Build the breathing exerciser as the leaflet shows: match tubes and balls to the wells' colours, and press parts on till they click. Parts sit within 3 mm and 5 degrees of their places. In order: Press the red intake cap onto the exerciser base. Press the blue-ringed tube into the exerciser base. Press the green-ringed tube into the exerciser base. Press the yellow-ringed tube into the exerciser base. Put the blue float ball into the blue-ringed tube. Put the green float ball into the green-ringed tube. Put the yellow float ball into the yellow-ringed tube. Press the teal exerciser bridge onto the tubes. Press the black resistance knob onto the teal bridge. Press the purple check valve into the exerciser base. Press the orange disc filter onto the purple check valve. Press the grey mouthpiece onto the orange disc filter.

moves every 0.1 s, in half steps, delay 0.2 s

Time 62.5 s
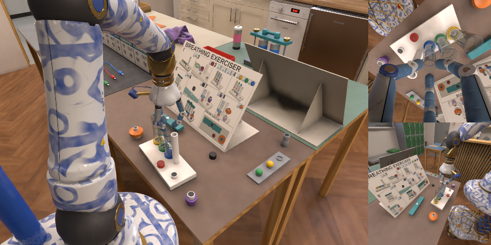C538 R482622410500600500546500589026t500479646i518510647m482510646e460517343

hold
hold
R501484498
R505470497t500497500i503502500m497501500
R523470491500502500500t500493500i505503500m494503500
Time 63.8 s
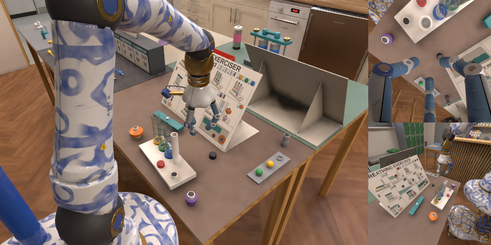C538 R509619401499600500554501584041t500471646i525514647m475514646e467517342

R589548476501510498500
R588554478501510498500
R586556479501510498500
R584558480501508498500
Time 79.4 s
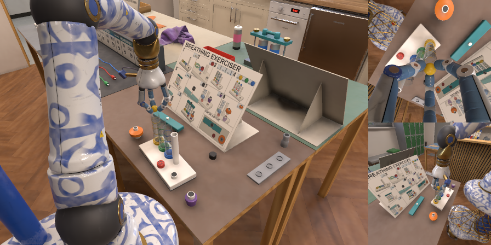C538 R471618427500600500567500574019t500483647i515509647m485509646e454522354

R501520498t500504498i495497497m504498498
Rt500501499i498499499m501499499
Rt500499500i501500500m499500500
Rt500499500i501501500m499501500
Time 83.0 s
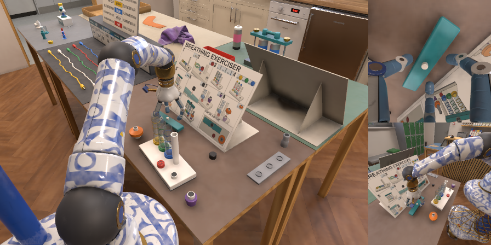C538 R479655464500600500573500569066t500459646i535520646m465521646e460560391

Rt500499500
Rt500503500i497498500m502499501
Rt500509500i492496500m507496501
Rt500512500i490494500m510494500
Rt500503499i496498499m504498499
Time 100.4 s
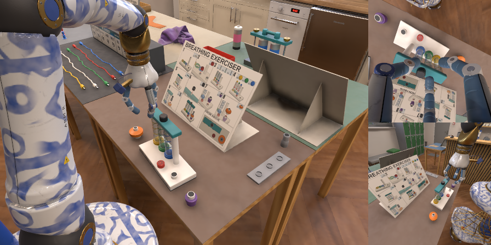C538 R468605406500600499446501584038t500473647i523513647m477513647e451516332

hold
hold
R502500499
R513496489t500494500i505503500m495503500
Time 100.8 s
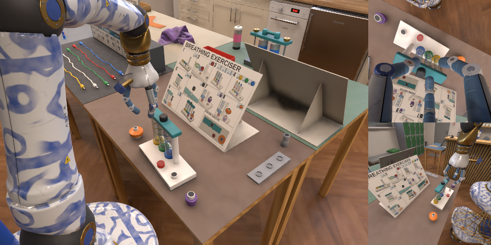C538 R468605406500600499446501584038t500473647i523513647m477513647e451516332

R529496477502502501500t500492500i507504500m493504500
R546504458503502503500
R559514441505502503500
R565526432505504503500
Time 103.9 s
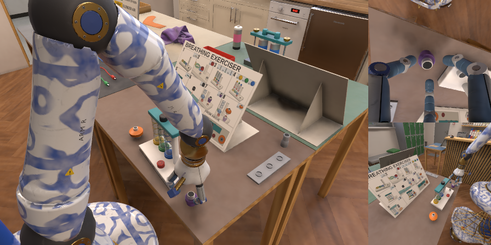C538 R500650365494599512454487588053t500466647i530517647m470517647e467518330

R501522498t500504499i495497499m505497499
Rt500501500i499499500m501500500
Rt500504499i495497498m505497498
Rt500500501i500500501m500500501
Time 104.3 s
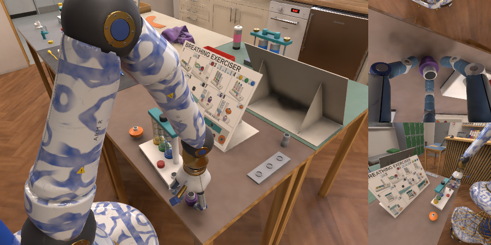C538 R500656365493599513454486587043t500469646i525514646m475515646e473522334

Rt500503501i497498501m502498501
R500500500t500503501m502499501
Rt500505500i496498500m504498500
Rt500506500i495497500m504498500
Rt500506500i495497500m504498500
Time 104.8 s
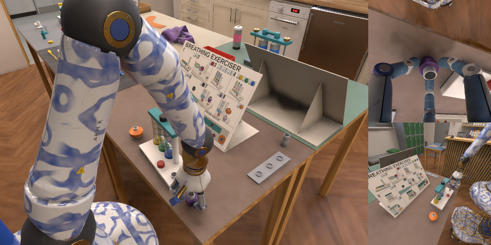C538 R500656365494599513454486587038t500472647i522513647m477513646e473522334

Rt500502499i498499499m501499499
Rt500504498i494496497m505497498
Rt500506497i492495496m507496497
hold
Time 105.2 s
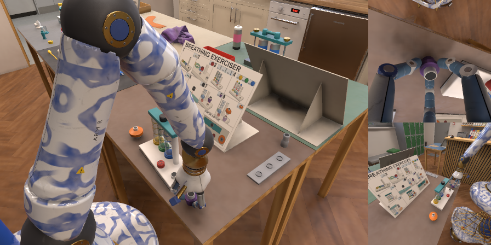C538 R500656365494599513454486587033t500475648i520513648m479512647e473522334

Ri493495497
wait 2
R500480500500504500500t500509496i489493494m511494495
R497460503500508500500t500513495i484490492m516491493
R489448510500516500500m516491492
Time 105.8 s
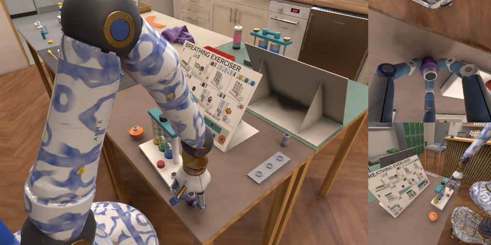C538 R500656365494599513454486587032t500476647i520512647m479512646e473522334

R485444519498524499500t500513495
R477446531498530501500i484490492
R470454544499534502500
R465470553500536500500
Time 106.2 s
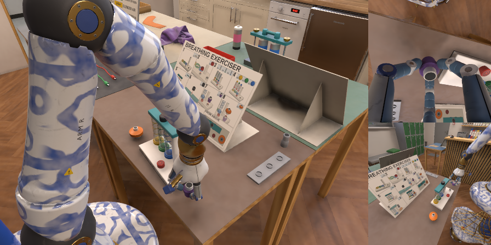C538 R498646367495599513464486592030t500476646i519512646m480511646e464517329

R463486556500536500500
R465498555500532500500
R468508550502528501500
R477516533502520501500e490508530
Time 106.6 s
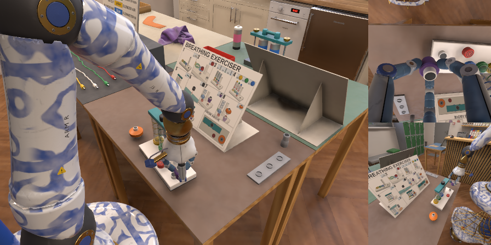C538 R492639378499599513488487598030t500476646i519512646m480511646e457516328

R487520517502512501500
R494512507
R499504502500502500500
hold
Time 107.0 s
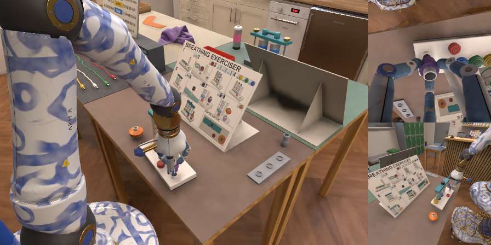C538 R487642385501599514503486599030t500476646i519512646m480511646e455517334

hold
R502512499501500502500t500515494i483488491m517491492
R505522497501500504500t500516493i481487489m518490490
R502526499
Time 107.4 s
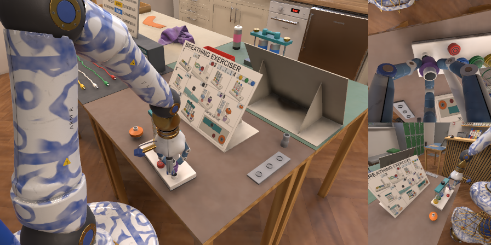C538 R486643386501599514504486599030t500476646i519512646m480511646e455517335

R502524501
R500524500
R501524498m517489491
R499528502
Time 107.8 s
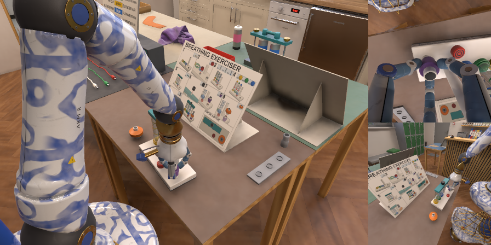C538 R487647385499599514504486599030t500477646i520512646m481512645e458519338

R498528501
R499522502
hold
hold
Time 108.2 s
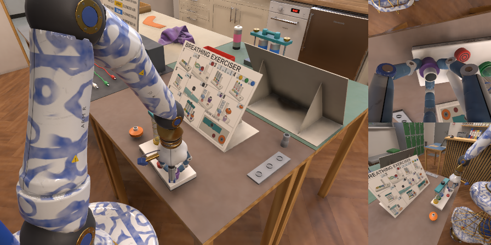C538 R487651385499599514504486599029t500477646i520511646m481512645e460520341

R499506502t500514494i481489490
R498496501t500514495i482489491m516490493
R498496501t500513495i482489492m515490493
Ri483490492
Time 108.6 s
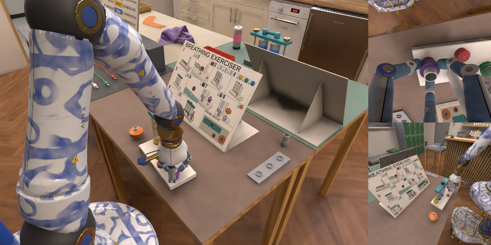C538 R487650385499599514504486599030t500476646i520512646m481512645e460520340

Rm515491493
hold
Rt500510496i488493494m512494495
R499500502t500503499i496497499m504498499
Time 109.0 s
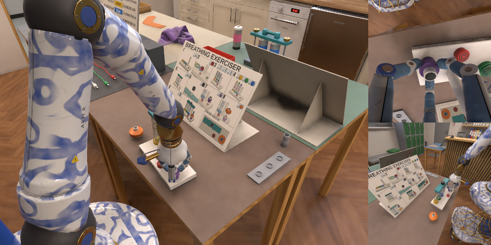C538 R487650385499599514504486599030t500476646i519511646m481511645e460520340

R499502502t500499500i501500500m499500500
Rt500499500i501501500m499501500
Rt500499500i501501500m499501500
Rt500498500i502501500m498501500
Ri502501500m498501500
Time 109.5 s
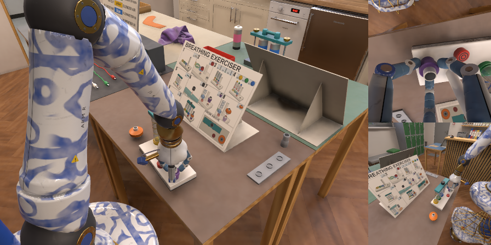C538 R487650385499599514504486599034t500474646i521512647m479512646e460520340

hold
R500498500t500499500i502501500
R500482500t500497500i505503500m496502500
R497466497t500498500i503502500m497502500
R480460491t500493500i507504500m492504501
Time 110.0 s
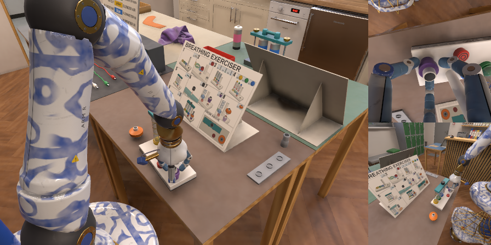C538 R487650385499599514504486599039t500471646i523513647m477513646e460520340

R460464487t500488500i510506500m489506501
R433466489t500488500i511506500m489507500
R413468492t500492500m492505500
R402472503
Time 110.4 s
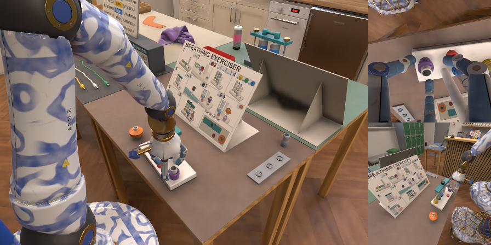C538 R481642384499599514504486599059t500462647i532518647m468518647e455517333

R402482520498500501500i502501500
R407492540496500501500
R413498556
R426506572496500501500
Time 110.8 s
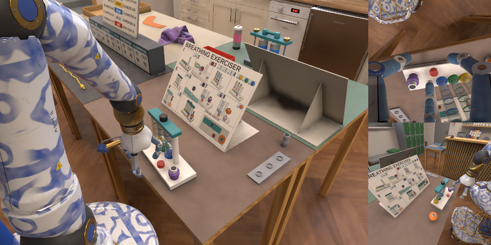C538 R461637386499599514504486599071t500456646i538521647m462522647e448514324

R439510583494500500500
R452514595494500500500e471534586
R467516601496500501500
R483516605496500499500
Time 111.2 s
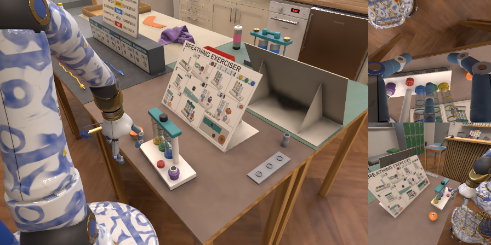C538 R446639401500600509504491600071t500456646i538522647m462522647e443517336

R497516607496500499500
R509514608
R518512604
R525512593
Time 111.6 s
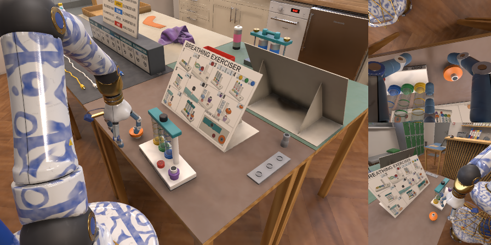C538 R442642423501600504504495600071t500456646i538522647m462522647e439527354

R529510578
R525514554
R517516529
R508512510
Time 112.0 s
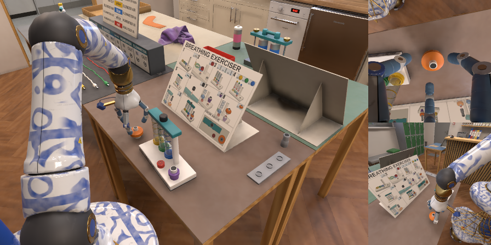C538 R447644441501600505504495600071t500456646i538522647m462522647e440538367

hold
hold
hold
R496516499t500503500i497499500m502499500
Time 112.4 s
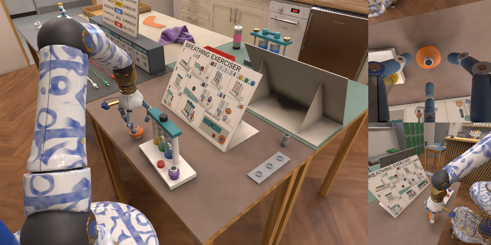C538 R449647443500600505504495600071t500456646i538522647m462522647e442541370

R493536496t500502500m503498500
R495544497t500506499i493496499m507496499
R498538499t500501500i499500500m501500500
R500524500t500504499i495497499m504498499
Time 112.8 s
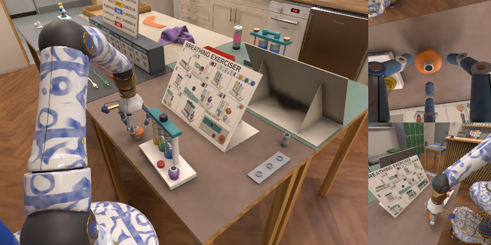C538 R448651443501600505504495600067t500458646i536521647m464521647e441542371

Rt500500501i501500500m499500500
hold
Rt500501501i499499501m501499501
Rt500505500i496498501m503498501
Ri496498500m504498500
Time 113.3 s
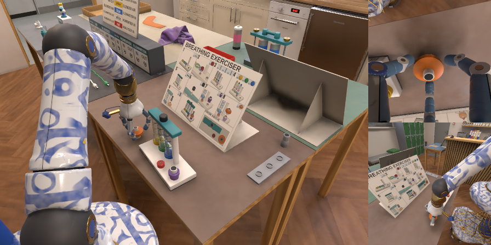C538 R448655443501600506504494600061t500461647i533519646m466519646e441545373

Rt500506500i495497500m505498500
Rt500505500i495497500m505497500
Rt500505500
Rt500503499i496498499m503498499
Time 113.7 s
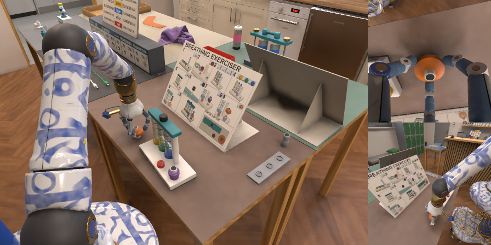C538 R448655443501600506504494600051t500467647i529517647m470517647e441545373

Rt500506498i492496497m507496497
hold
Ri493496497
Rm507496498
hold
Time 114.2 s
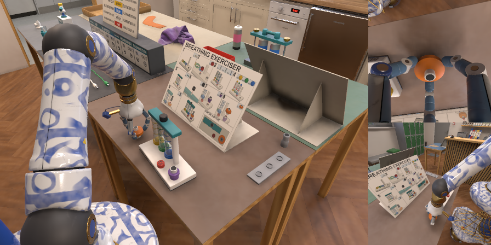C538 R448655443501600506504494600049t500468647i528516647m471517646e441545373

hold
R501482498t500509497i489493496m512493496
R497466495t500515495i482489493m519489493
R485464479t500515494i481489492m520489492
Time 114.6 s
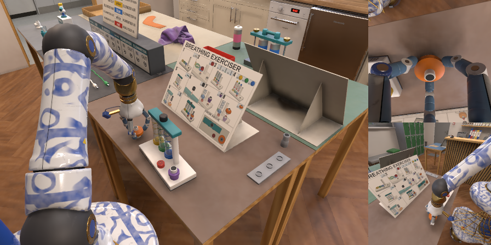C538 R448655443501600505504494600049t500468647i528516646m471517646e441545373

R471470459
R464470433
R466472410
R475476396
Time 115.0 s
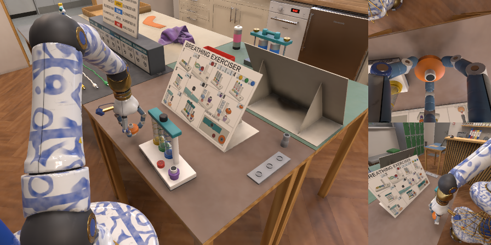C538 R444648437501600506504494600047t500469646i527516646m472517646e440539368

R487482391
R502484391
R516486392
R531488397
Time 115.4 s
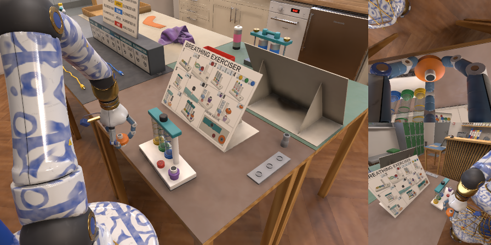C538 R439644416501600507504493600047t500469646i527516646m472517646e438526353

R545488400
R561488410
R575486420
R587484436
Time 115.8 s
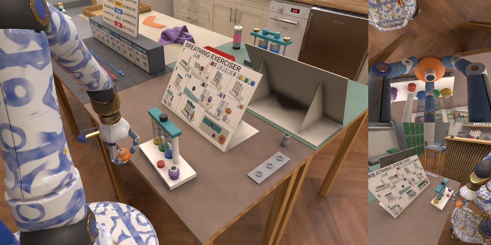C538 R446641394500600507504493600047t500469646i527516646m472517646e442518337

R597482455
R604480475
R608478491498500499500
R601478508498500499500
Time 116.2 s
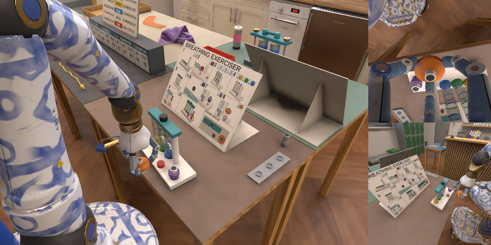C538 R465637382500600506504494600047t500469646i527516646m472517646e448514326

R588482521
R559496520e510510534
R533508515
R513508507
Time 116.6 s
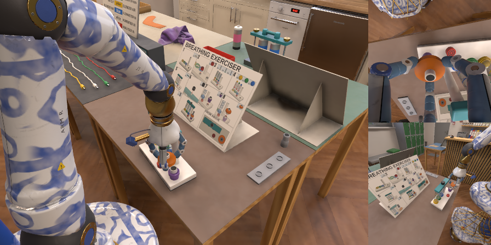C538 R484633384500600506504495600047t500469646i527516646m472517646e452515328

hold
hold
hold
R500510500t500515495i480489492m520488492
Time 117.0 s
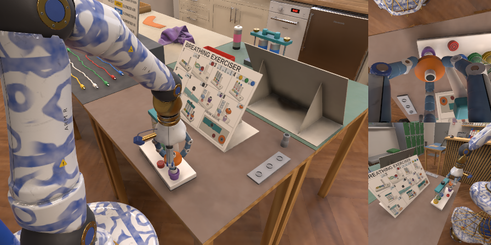C538 R487635385500600505504495600047t500469646i527516646m472517646e453516332

R499522498501500498500i479489491m520488491
R499528498
R500524500m521488491
R500522500
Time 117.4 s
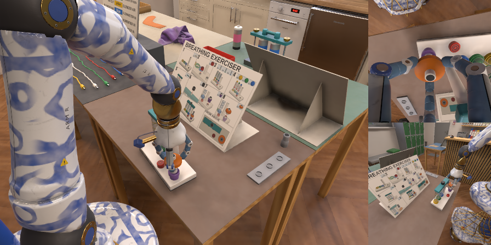C538 R487638385501600505504494600047t500469646i527516646m472516646e453517334

R500522500
R500524500
R500522500
R500522500
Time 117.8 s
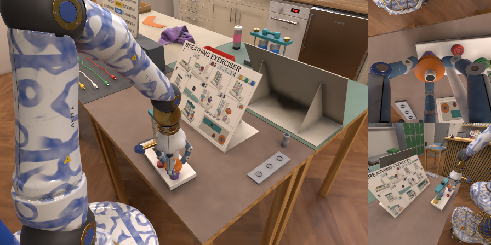C538 R487642385501600505504494600047t500469646i527516646m472516646e454518337

hold
hold
R500506500i481489493m520489493
R500496500
R500496500
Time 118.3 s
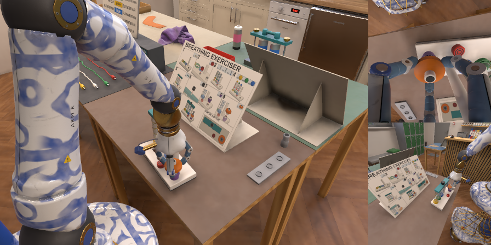C538 R487643385501600506504494600047t500469646i527516645m472516645e455519338

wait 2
R500500500t500508498i490494497m510494497
R500502500t500501500i499500500m501500500
Rt500499500i501500500m499500500
Rt500499500i501501500m499501500
Rt500498500i501501500m499501500
Rt500498500i502501500m498501500
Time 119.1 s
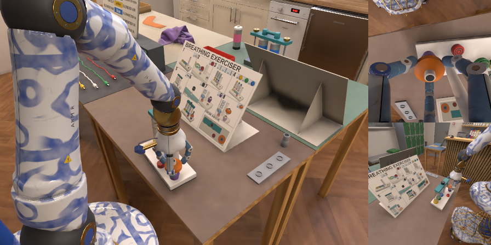C538 R487643385501600506504494600051t500467646i529516646m470517646e455518338

Rt500497500i502501500m498501500
Ri502501500
Rt500498500i502501500
R500496500t500498500i503502500m498501500
R500472500t500496500i504503500m497502500
R500444500
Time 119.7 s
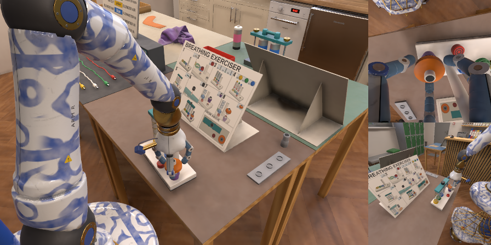C538 R487643385501600506504494600058t500463647i532518646m468518646e455518338

R500418500
R500404500
R501398498
R501402498
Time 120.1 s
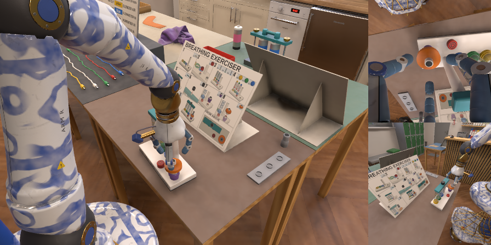C538 R487630385501600506504494600065t500459646i535521646m465520646e452516330

R500420500
R502442501
R501468502
hold
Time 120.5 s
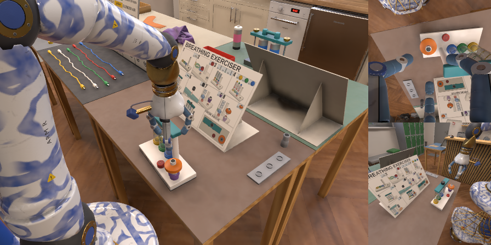C538 R487611385501600506504494600065t500459646i535521646m465520646e450513317

hold
hold
hold
B507500500
B517500500
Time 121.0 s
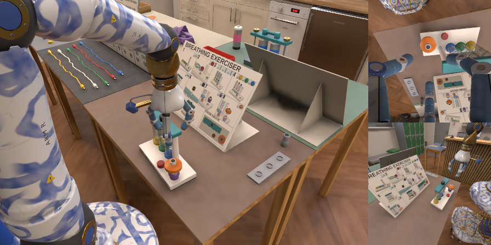C538 R487609385501600506504494600065t500459646i535521646m465520646e450513316

B526501500
B528501500
B522500501
B511500501
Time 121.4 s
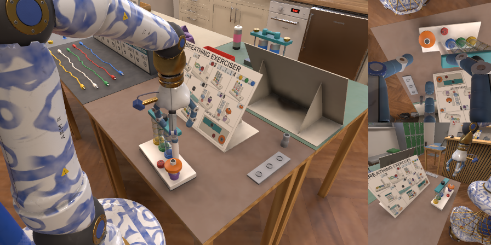C538 R492609389501600506504494600065t500459646i535521646m465520646e455513320

hold
hold
hold
hold
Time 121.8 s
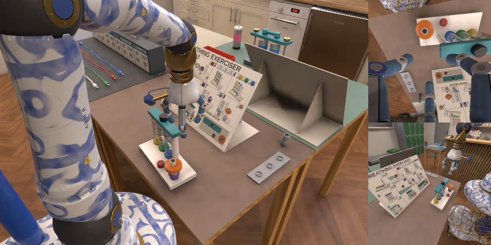C538 R496609393501600506504494600065t500459646i535521646m465520646e459513324

hold
R517498507t500502500i499499500m502499500
R540498515501498498500t500508500i494496500m506496500
R564504523501496496500t500505500i497498500m503498500
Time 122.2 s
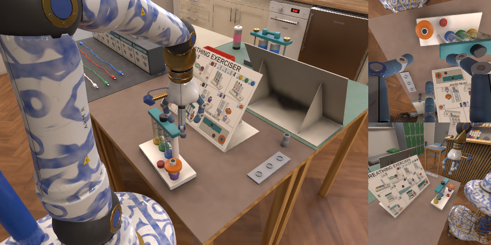C538 R496609393501600506504494600065t500459646i535521646m465520646e459513324

R581512530501496496500t500504499i494496499m506497499
R591516532502494494500t500502500i499499500m501500500
R594520535502494494500t500504500i497498500m504498500
R597522534502494494500i497498501m503498501
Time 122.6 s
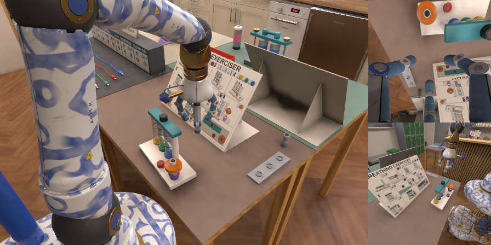C538 R508610397502600506502494600055t500465646i531518646m469517646e462514333

R599526534504494493500t500503500
R597528534504494493500i498499500m502499500
R597532534504496493500t500508498i490495497m510494497
R595536533502496492500t500502500i496498499m504498499
